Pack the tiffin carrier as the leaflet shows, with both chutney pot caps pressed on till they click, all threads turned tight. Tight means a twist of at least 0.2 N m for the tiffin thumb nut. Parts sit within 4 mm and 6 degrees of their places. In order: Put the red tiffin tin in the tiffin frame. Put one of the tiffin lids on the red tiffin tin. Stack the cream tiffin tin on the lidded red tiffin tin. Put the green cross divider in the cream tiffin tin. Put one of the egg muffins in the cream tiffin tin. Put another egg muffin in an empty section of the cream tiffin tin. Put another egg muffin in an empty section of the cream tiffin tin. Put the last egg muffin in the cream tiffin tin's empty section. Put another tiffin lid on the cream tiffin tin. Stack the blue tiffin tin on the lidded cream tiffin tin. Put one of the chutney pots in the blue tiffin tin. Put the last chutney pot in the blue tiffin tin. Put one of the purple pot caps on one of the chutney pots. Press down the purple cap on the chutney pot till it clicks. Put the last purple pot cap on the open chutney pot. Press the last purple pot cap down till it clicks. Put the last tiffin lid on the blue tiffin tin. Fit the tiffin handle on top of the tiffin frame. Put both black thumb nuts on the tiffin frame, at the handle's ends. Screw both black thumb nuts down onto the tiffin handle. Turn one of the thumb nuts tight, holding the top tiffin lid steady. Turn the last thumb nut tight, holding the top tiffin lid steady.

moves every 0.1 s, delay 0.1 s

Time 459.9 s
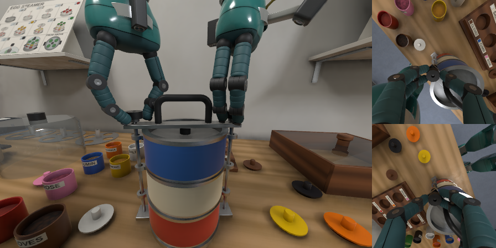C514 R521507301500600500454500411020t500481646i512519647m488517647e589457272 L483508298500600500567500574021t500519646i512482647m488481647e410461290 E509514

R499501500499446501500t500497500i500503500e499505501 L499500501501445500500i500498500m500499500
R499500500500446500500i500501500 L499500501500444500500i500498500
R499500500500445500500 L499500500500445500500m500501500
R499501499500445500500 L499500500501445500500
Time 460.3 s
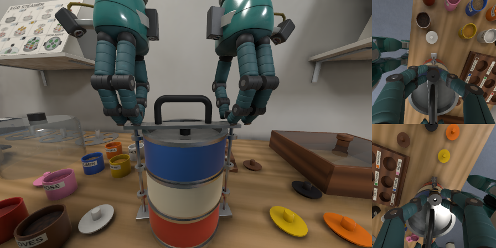C514 R521507301500600500533500406026t500478646i512522647m488521647e589460272 L483508298500600500490500599025t500521646i512480647m488479647e409458289 E509514

R499499500500449500500t500501499i500499499 L499499500501448501500e499490497
R500500500500469500500 L499500499500468500500
R500500500500489500500 L500500500500489500500
hold
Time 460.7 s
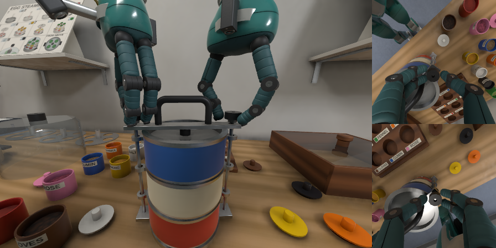C514 R521507301500600500580500440025t500479645i512520646m488521647e588463273 L482508298500600500436500577024t500521646i512479647m488480647e409455288 E509514

hold
R500499500500499500500t500504500i500496500m500495500 L500499500500498500500t500495500i500505500m500504500
R501499500500501501500m500494500 L501499499501500499500t500494500i500506500m500505500
R501499500500521501500t500504500i500496500m500494500 L501499500500521499500t500494500i500506500m500505500
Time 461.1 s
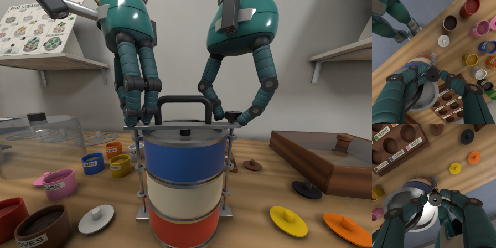C514 R521507301500600500581500442021t500481645i512519646m488519647e588463273 L482508298500600500434500575021t500519646i512481647m488481647e409455288 E509514

R501500500500542500500i500495500m500499499e502493499 L501500500499543500500t500499500i500506500m500500499
R501500501500552499500i500499500m500498499 L501501500500553500500t500495498i500503499m500503499
R501500501500554499500t500506498i500496499m500495498 L501500500500555500500t500491496i500505497m500506498
R501500500501555500500t500510496i500494497m500491497 L501500500499555500500t500487494i500508496m500509497
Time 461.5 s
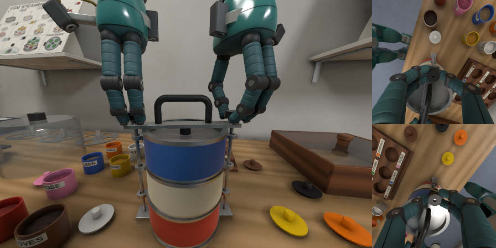C514 R521507301500600500532500405018t500482646i512517647m488517647e589460272 L483507298500600501492499600018t500518646i512484647m488482647e409457289 E509514

R502500500501555500500t500511496i500492497m500491497e502492497 L502500499499555500500t500487495m500509497
R502500500500555500500i500492497m500490497 L502500499500556500500m500509497
R501500500500551500500 L501500498500552500500i500508497
R501500500500532500500 L501500499499532500500
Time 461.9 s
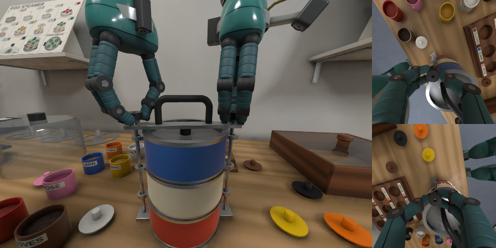C514 R521507301500600500452500412016t500483645i512516646m488516647e590458272 L483508298500600501568499573016t500517646i512485647m488483647e410461290 E509514

Rt500508497i500493498m500492498 L501500499499511500500
Rt500507497i500495498m500494498 L500500499500502500500
Rt500507498
R501500500500500500500t500505498i500496498m500495498 Lt500491497i500506498m500507498
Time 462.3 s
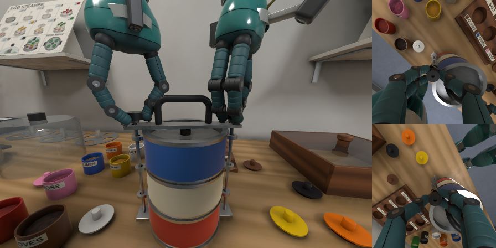C514 R521507301500600500437500422016t500483645i512517646m488516647e590457271 L483508298500600500581500559016t500517646i512485646m488483647e410462290 E509514

R500500500500502500500t500502500i500498500m500498500 L500499499500501500500t500497499i500502499m500502499
R499500500500500500500t500499500i500501500m500501500 L500499500500500500500t500501500i500499500m500499500
R498500500500480500500t500498500i500502500m500502500 L500500500500484500500t500502500i500498500m500498500e499494499
R498500500500458500500t500497500i500503500m500503500e498502502 L499500500500465500500t500503500i500497500m500497500
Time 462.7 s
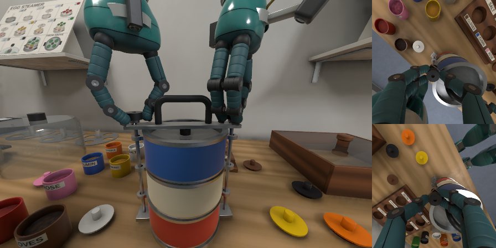C514 R521507301500600500440500420019t500482646i512518647m488517647e590457271 L483508298500600500579500561019t500518646i512483647m488481647e410462290 E509514

R498500500500447500500 L499500500500457500500i500497500
R498499500500445500500i500501500 L499499501501456500500m500499500
R499500500500445500500m500502500 L499500501501456500500t500501500
R499500499500446500500e499504501 L499500500500456500500
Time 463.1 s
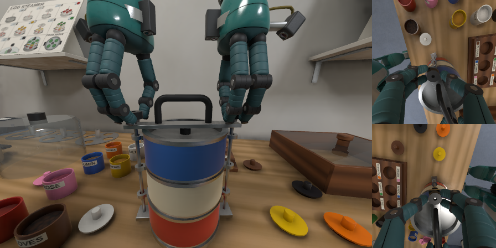C514 R520507301500600500514500401023t500479646i512520647m488520647e589459272 L483507298500600501527499596024t500521646i512480647m488479647e409459289 E509514

R499500499500446500500 L499500500500456500500
R499500499500449500500t500499500 L499499500501456500500
R500501500499468500500 L499500500500456500500
R500500500500489500500 L500500500500459500500
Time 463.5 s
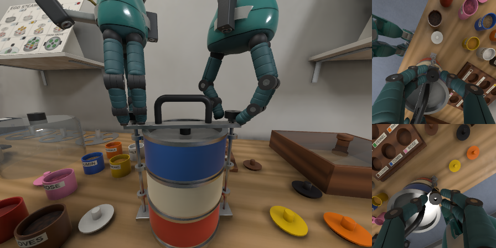C514 R520507301500600500578500437025t500479646i512521647m488521647e588462273 L482507298500600501462500592025t500521646i512480647m488479647e409457289 E509514

L500500500500474500500
hold
hold
hold
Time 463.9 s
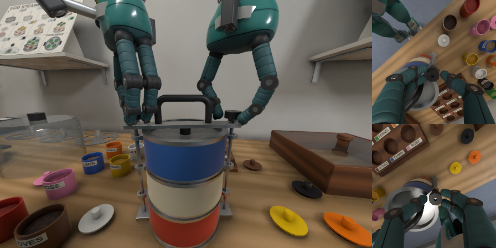C514 R520507301500600500580500441025t500479646i512521647m488521647e588462273 L482507298501600500435500576025t500521646i512480647m488479647e408455288 E509514

R501500500499498500500t500506500i500495500m500493499 L501501500500498501500t500493500i500505500m500505500
R502500500499500500500 L501501499500500501500
R502501501500520500500t500506500i500495500 L501500500500521500500t500493500i500505500m500505500
R501500501500542500500t500501500i500499500m500499500e501493498 L501500500499543500500t500497499i500501500m500501500
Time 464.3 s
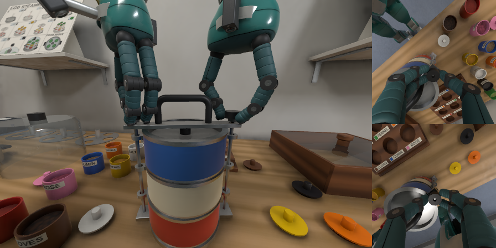C514 R521507301500600500578500438018t500482646i512518647m488516647e589462273 L482508298500600500438500579018t500518647i512483647m488482647e409455288 E509514

R501500501500552500500t500505498i500497499m500497499 L502501500499553500500t500493497i500504498m500504498
R502501501500554499500t500509496i500493498m500494498 L502501500499555500500t500489495i500507497m500507497
R502501500500554499500t500512495i500491497m500491497 L502500499499555500500t500486494i500509496m500509496e501504502
R501500499501555499500e502492498 L501500499499555500500t500487495i500508497m500509497
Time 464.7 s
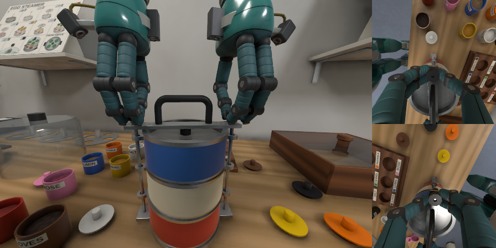C514 R521507301500600499513499401016t500484645i512517647m488516647e589460272 L483508298500600500512500599016t500517646i512484646m488483646e410459289 E509514

R502500499501555500500i500491497m500491497 L501500499499555500500
R502500499500551500500 L501500499499552500500
R501500499500532500500 L501500499500533499500
hold
